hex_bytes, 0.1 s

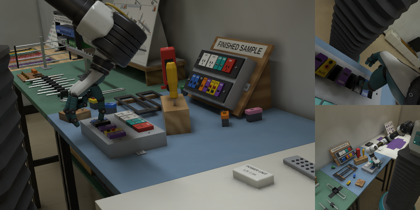R -237 388 1422, 1 100 0, -92 1 -38, 56, tips 16 11 124, 23 82 125, 6 82 125, -10 41 65, -22 39 59. Base. Camera 455, -3 25 97, 99 10 0

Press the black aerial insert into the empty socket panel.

7FE7FF8068008008006B08008008008008008008008008008007F4809800800800800800800
